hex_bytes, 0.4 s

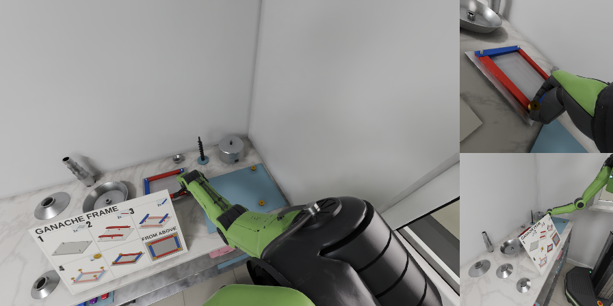R -220 797 470, 0 100 0, -60 0 80, 11, tips 13 29 124, 17 65 126, 7 44 70, -10 41 63. Base. Head -38 48. Camera 836, 0 74 67, 100 0 0

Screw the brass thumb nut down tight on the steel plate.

800800800800800800D007E57118317DD8EA831800800800800800800800800800800800
